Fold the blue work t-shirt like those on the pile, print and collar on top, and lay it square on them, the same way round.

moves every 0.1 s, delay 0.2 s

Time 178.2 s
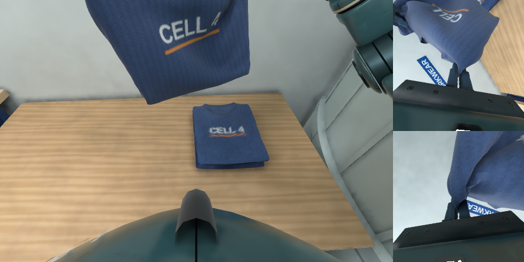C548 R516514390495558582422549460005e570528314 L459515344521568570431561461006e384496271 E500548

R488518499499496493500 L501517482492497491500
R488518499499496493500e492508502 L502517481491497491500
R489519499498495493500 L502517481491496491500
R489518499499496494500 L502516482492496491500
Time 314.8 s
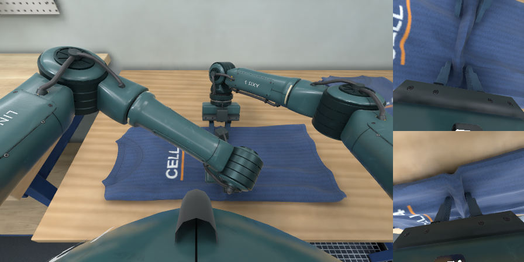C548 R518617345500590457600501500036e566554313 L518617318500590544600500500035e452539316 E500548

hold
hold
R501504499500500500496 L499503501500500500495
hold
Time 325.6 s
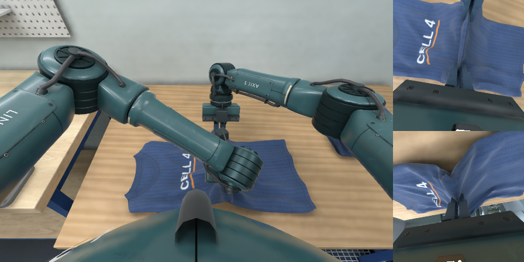C548 R518617345500590456600500500006e566554313 L518617318500590544600500500008e453539316 E500548

R500478500e500478500 L500478500e500478500
R500482500e499480500 L500482500e501480500
R500489499e498485499 L500489500e502486500
Re498495500
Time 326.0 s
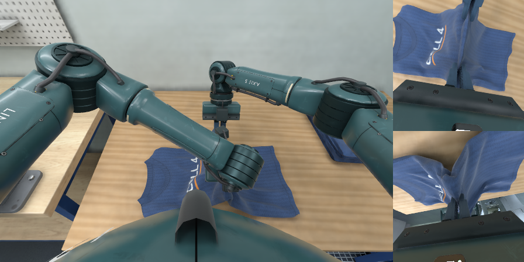C548 R518616345500590456600500500006e566552313 L518616318500590544600500500008e453537316 E500548

L500500500
R500500501
hold
hold
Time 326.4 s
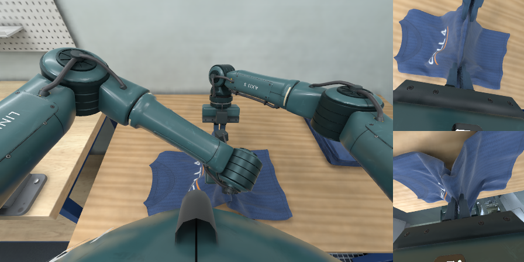C548 R518619345500590456600500500006e566555313 L518618318500590544600500500008e453540316 E500548

hold
hold
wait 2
R500489500 L500488500
R500478500 L500477500
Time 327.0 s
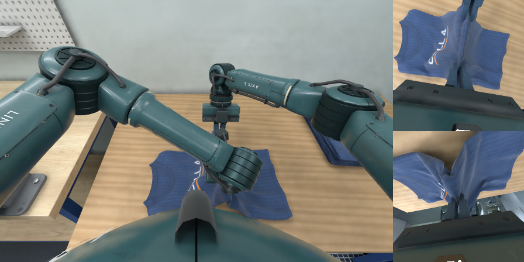C548 R518618345500590456600500500006e566554313 L518618318500590544600500500008e453539316 E500548

R500471500 L500472500
R500473500 L500473500
R500473500 L500473500
R500474500 L500474501e497482499
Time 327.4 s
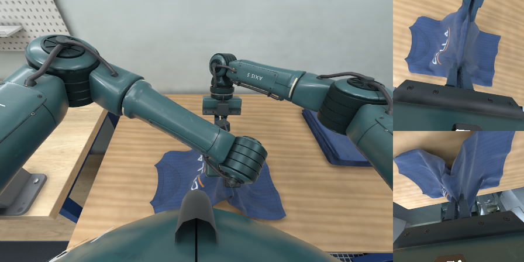C548 R518608345500590457600500500006e568550314 L518608318500590544600500500008e451534316 E500548

R500474500 L500475501
R500475501 L500475501
R500476501e501483501 L500476500
R500477500e502478501 L500477500
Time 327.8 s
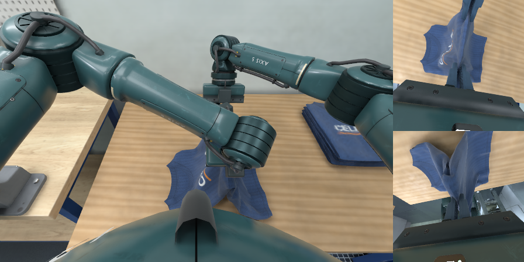C548 R518597345500590456600500500006e569545314 L518597318500590544600500500008e449527315 E500548

R500477500e502480500 L500477501
R500478501e500483501 L500478501
R500478501e500481499 L500478501
R500479500e500483499 L500480501
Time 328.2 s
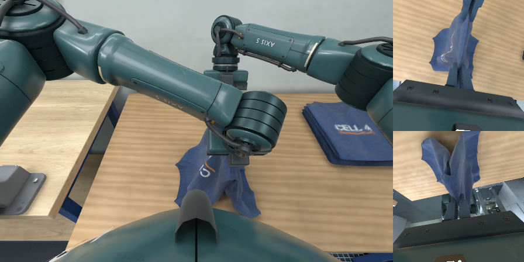C548 R518589345500590456600500500006e569538315 L518588318500590544600500500008e448523315 E500548

R500480500e498487500 L499480501
R500479501e498485499 L500479501
R500480501500501500500e499483498 L499480501500501500500
R501480501e500485498 L499481501
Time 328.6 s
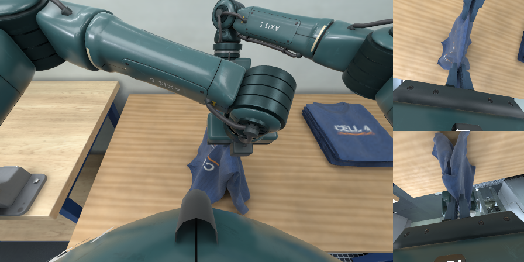C548 R518581346500590456600500500006e569532314 L518580318500590544600500500008e447519314 E500548

R501481501500502500500e499488499 L499481501500502500500
R501482501e499487498 L500482501
R501482501500502500500e498485498 L500482501500502500500
R500482501e498485497 L499483501
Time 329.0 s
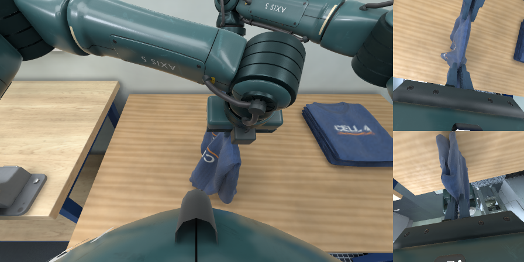C548 R518572346499590456600500498006e569524314 L518571319501590543600500498008e445514313 E500548

R501483501500502500500 L499483501501502500500
R501483501500502500500 L499484502501502500500
R501484501499502500500 L499484502500502500500
R501486501499502500500e497491498 L499486502500502500500
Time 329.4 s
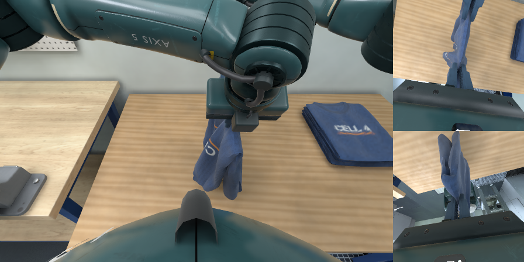C548 R518566347498590457600500495006e568520313 L517565319502590544600500495008e444511312 E500548

R500491501 L499491501
hold
hold
hold
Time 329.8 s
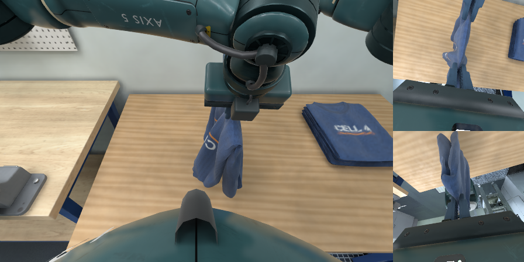C548 R519561347497590456600500493006e567517312 L517560320503590544600500493008e442509311 E500548

hold
hold
hold
hold
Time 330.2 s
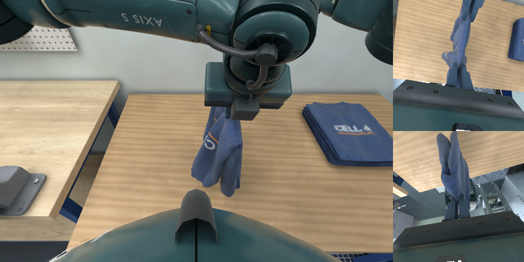C548 R519561347497590456600500493006e567517312 L517560320503590544600500493008e442509311 E500548

hold
hold
hold
hold
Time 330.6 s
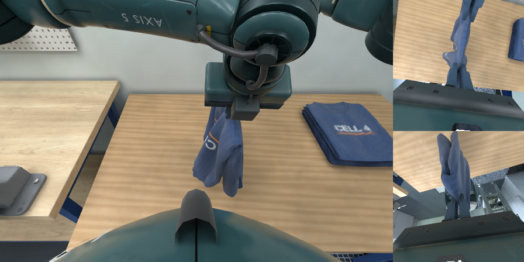C548 R519561347497590456600500493006e567517312 L517561320503590544600500493008e442509311 E500548

hold
hold
hold
hold
hold
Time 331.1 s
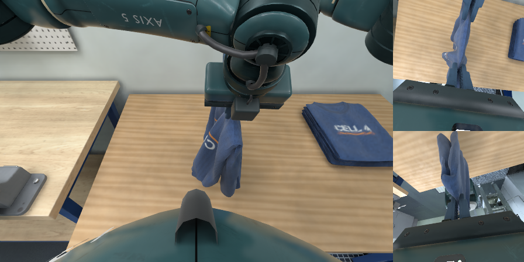C548 R519561347497590456600500493006e567517312 L517561320503590544600500493008e442509311 E500548

hold
hold
hold
hold
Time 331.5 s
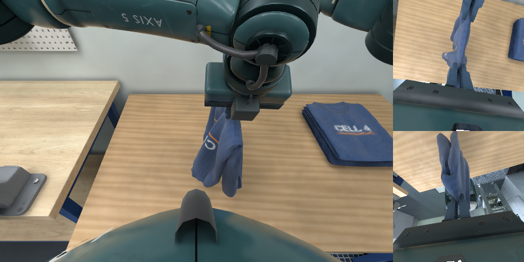C548 R519561347497590456600500493006e567517312 L517561320503590544600500493008e442509311 E500548

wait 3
R501499500502501500500 L500499500498500500500
R501498501504501500500 L500498500497501500500
R501497501504501500500 L500497501496501500500
R501498501504501500500 L500498500496501500500
R501498501504501500500 L500498501496501501500
R501498502504501500500 L500498501496501501500
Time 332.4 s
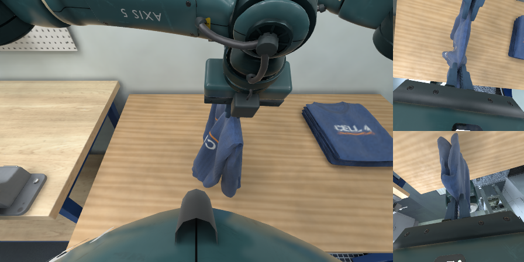C548 R519560347497592460600500492006e570515312 L517560320503592540600500492008e441510312 E500548

R501498502504501500500 L501498500496501500500
R501498501504501499500 L500497501496500500500
R501498501504501499500 L500497501496501500500
R501498501504501500500 L500498501496501500500
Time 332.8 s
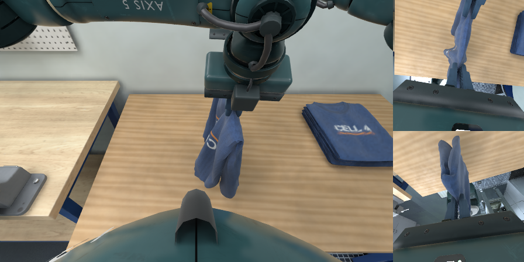C548 R519559348496594466600501491006e572514311 L517559320503594534600500491008e441511312 E500548

R501498501504501500500 L500498501496501501500
R501497501504501500500 L500498501496500501500
hold
R500499500501500500500
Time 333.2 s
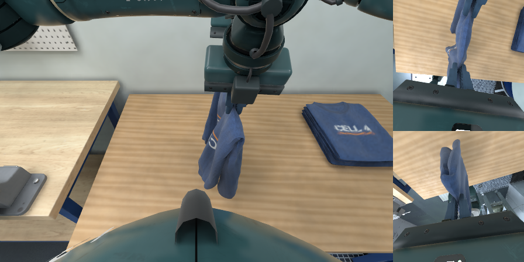C548 R520559348496595470599501490006e573513310 L517558321503596529599500490008e441511312 E500548

hold
hold
hold
hold
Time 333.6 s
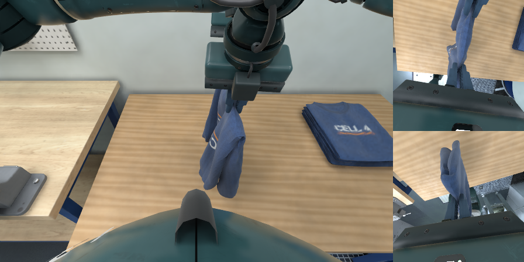C548 R520558348497596472599501489006e574512310 L517558321503596527600500490008e441511312 E500548

hold
hold
hold
hold
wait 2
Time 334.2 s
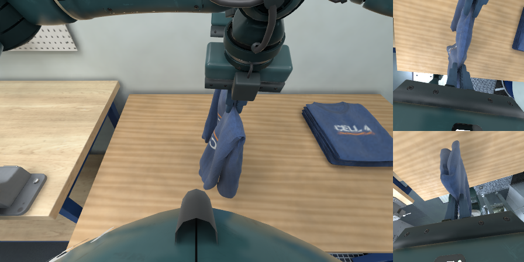C548 R520558348497596472599501489006e574512310 L517558321503596527600500490008e441511312 E500548

hold
R500500500500500500508
hold
R500500501500500500508
hold
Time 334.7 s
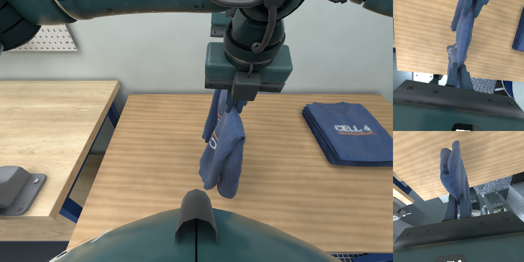C548 R520558348497596472599501489007e574512310 L517558321503596527600500490008e441511312 E500548

R500500501
R500500501
R500500502
R500500503
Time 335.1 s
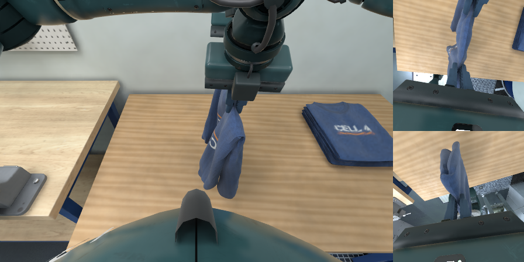C548 R520558349496596472599501489007e574513310 L517558321503596527600500490008e441511312 E500548

R501500504
R501499504
R501499505
R500500505
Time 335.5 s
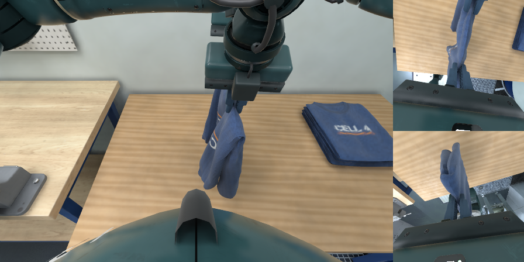C548 R520558350496596472599501489007e573513310 L517558321503596527600500490008e441511312 E500548

R501500506
R501500507
R501500507
R500500507
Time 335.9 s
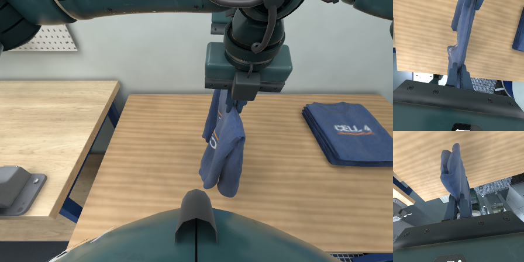C548 R521558352496596472599501489007e571513310 L517558321503596527600500490008e441511312 E500548

hold
hold
hold
hold
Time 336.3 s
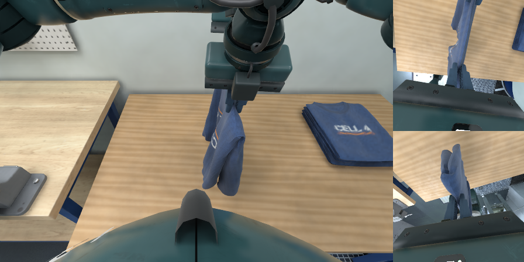C548 R521558354497596472599500490007e569514311 L517558321503596528600500490008e441511312 E500548

hold
hold
hold
hold
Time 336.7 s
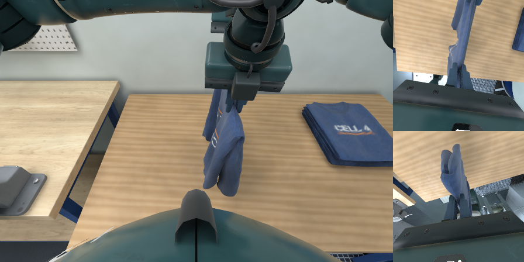C548 R521558354497596472599500490007e569514311 L517558321503596528600500490008e441511312 E500548

hold
hold
hold
hold
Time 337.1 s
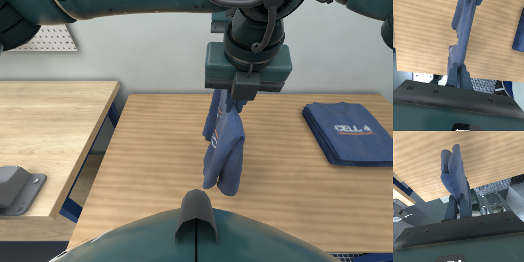C548 R521558354497596472599500490007e569514311 L517558321503596528600500490008e441511312 E500548

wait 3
L500500498
L500500497
hold
L500499496
L500499495
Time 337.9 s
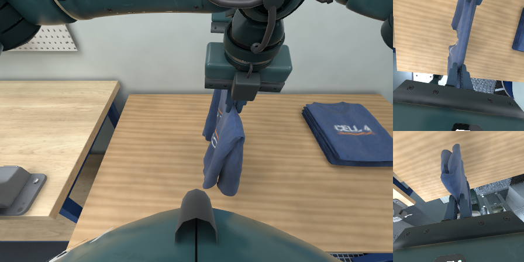C548 R521558354497596472599500490007e569514311 L517558321503596528600500490008e441511312 E500548

L500499494
L500500494
L500500494499501500500
L499500493
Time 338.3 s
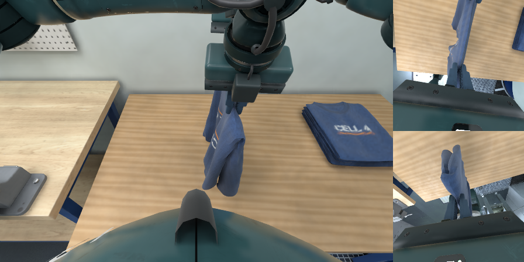C548 R520558354497596472599500490007e569514311 L517558320503596528600500490007e441511312 E500548

L499500492
L499500492
R501500502 L500499491
L500499491
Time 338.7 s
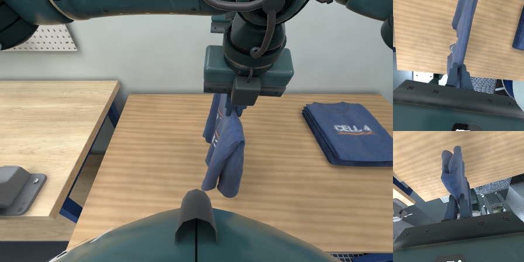C548 R520558354497596472599500490007e569514311 L517558318503596528599500490007e441511312 E500548

L500500493
L500500495
hold
hold
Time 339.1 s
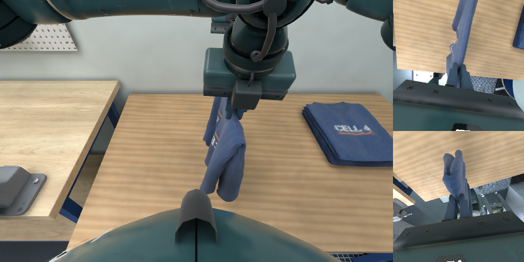C548 R520559354497596471599500490007e569514311 L517558316503596528599500490007e441511312 E500548

hold
hold
hold
hold
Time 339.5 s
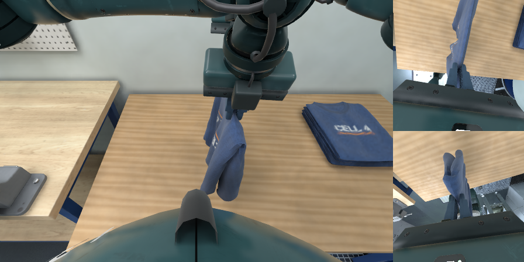C548 R520559354497596471599500490007e569514311 L517558316503596528599500490007e441511312 E500548

hold
hold
hold
hold
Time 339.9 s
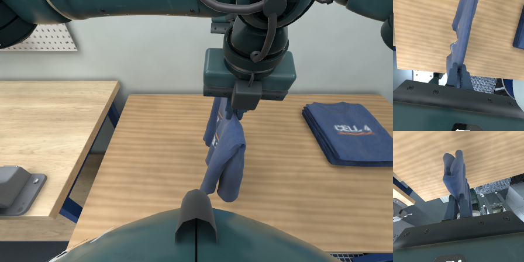C548 R520559354497596471599500490007e569514311 L517558316503596528599500490007e441511312 E500548

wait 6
R500499502502500500490 L500500497
hold
R501499502 L500500498
R501499502501501500500
R502499502501502500500 L500500499499501500500
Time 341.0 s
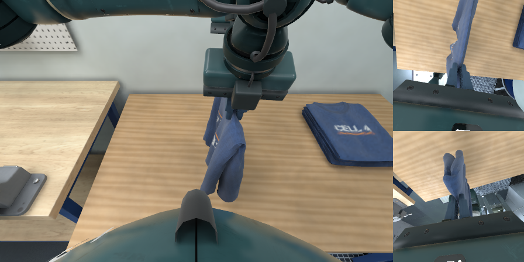C548 R520558354497596472600500490006e570514311 L517558316503596528599500490007e441511312 E500548

R502498503501503501500 L499499499499502501500
R504497505501504502500 L498498501499504502500
R506496506501506502500 L498497503500506503500
R508496507502508503500 L497496506500508503500
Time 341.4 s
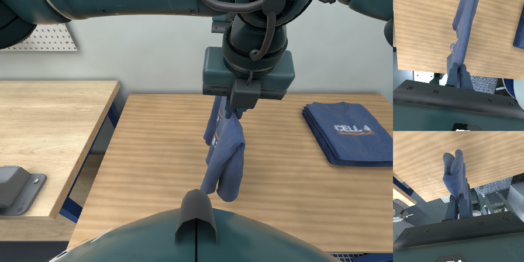C548 R521558354495596472599502487006e570514311 L516558317502596528599501487007e441511312 E500548

R509496508502509504500 L496496507500510504500
R510495509502511504500 L496495509500511504500
R510495510502512504500 L496495510501511505500
R511494510502512505500 L495495511501512505500
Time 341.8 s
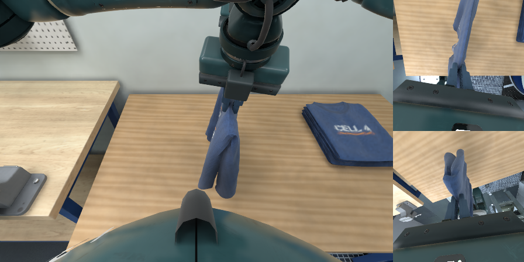C548 R524557356488596474597506477006e574514310 L515556320502596529597505477007e440510312 E500548

R511494509503512505500 L495495512501512505500
R511495510503513505500 L495496513501512505500
R511495510503513506500 L495496513502512506500
R510496510503512506500 L495496513502512506500
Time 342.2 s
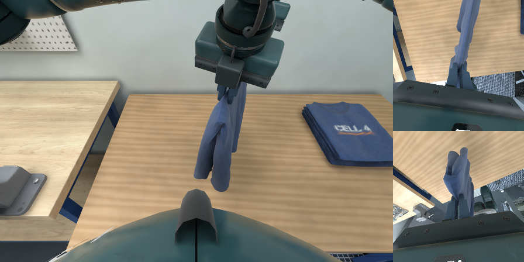C548 R528554360477595480591513460006e581514308 L513554326500595531591513460007e439510312 E500548

R510497510504511505500e516498493 L496497513502511506500
R509498510504510505500 L496498514503510505500
R508498509504510505500 L496498514503509505500
R509498510504510505500 L496498515503509506500
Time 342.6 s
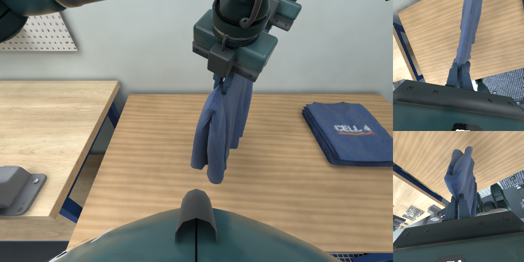C548 R531554363468594487583521449006e586514306 L512553331498594534583520448007e438510311 E500548

R509497511505510505500 L497499515504509506500
R509498512505510506500 L497499516505510506500
R508498512506511506500 L496498517505510506500
R508498512506511506500 L496498519505509507500
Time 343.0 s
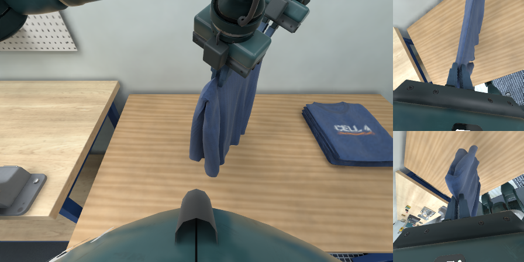C548 R535553367459591498573531439006e593515303 L511553339496591541573531439007e438509311 E500548

R508498512506510506500 L496498519506509507500
R509498512507510506500 L497499519506509507500
R508498513507510506500 L497499520506509506500
R508498513508510506500 L497499520507509506500
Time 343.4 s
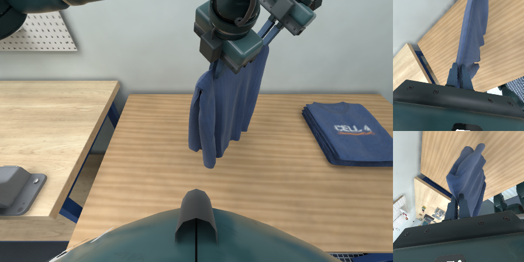C548 R537552371452587511561542433006e599517300 L510552347494587549561542433007e439509311 E500548

R507499513508510506500 L496498521507509506500
R507498514508510505500 L497499522507509506500
R507498514508509505500 L497499522508508506500
R507499514508509505500 L497499522508508506500
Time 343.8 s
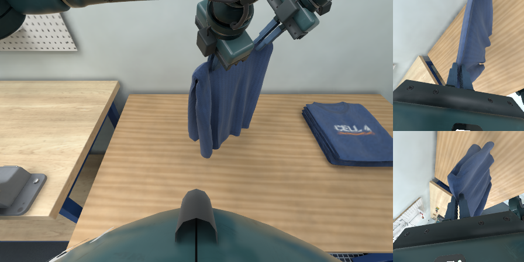C548 R539552376448581526548553431006e604519297 L509552355494582557549552430007e438509311 E500548

R507499514508509505500 L498499522508508505500
R507499514508509504500 L498499522508507505500
R506499514508508504500 L497500522508507505500
R506499515508508504500 L498499522507507504500
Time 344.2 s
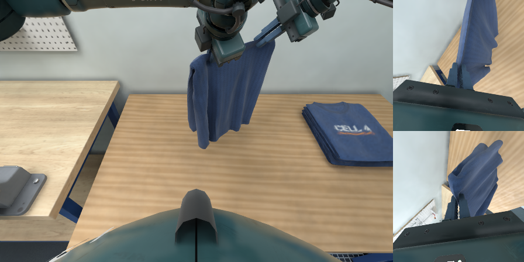C548 R541552381446575538538562432006e606521295 L509552363496575566538562431007e438509311 E500548

R506499516508508504500e504499496 L498500523507507504500
R506500516508508503500e503499497 L498500524508506504500
R506499517509508503500 L498500525509506504500
R506499517509508503500 L499499525509506503500
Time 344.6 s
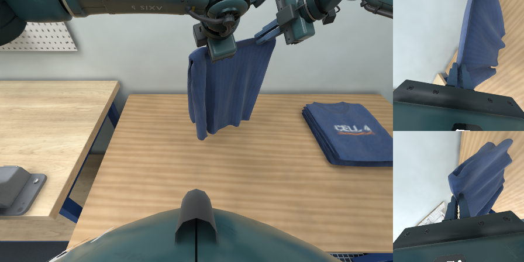C548 R543552388447567553527572436006e609522293 L509551374499567574527572436007e437511312 E500548

R506499518509507503500 L498500526509506503500
R505499519509507503500 L498500526509506503500
R505500519509507503500 L498500526509506503500
R505500519509507503500 L498500526509506503500
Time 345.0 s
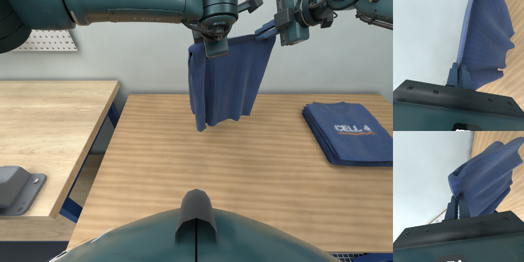C548 R544552395450558565518580443006e609523294 L509551384504557582518580443007e437513312 E500548

R505499519509507503500 L498500526508506503500
R505499519509507502500 L499499526508505503500
R504499518509506502500 L499499525508504502500
R505499518508505502500 L499500524508504502500
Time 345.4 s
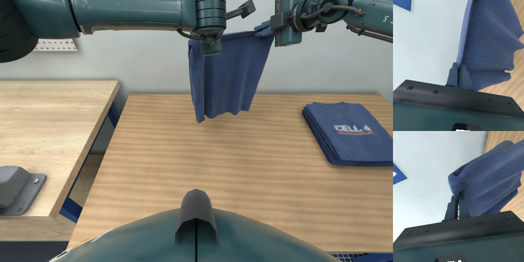C548 R545552402454548575511587452006e607524295 L509551394509548587511587451007e437516313 E500548

R504499518507505501500 L498500524508504502500
R504499518507505501500 L498500522507503501500e504504501
R503499517506505501500 L498499521506503501500e505504501
R504499516505504501500 L498498520506502501500
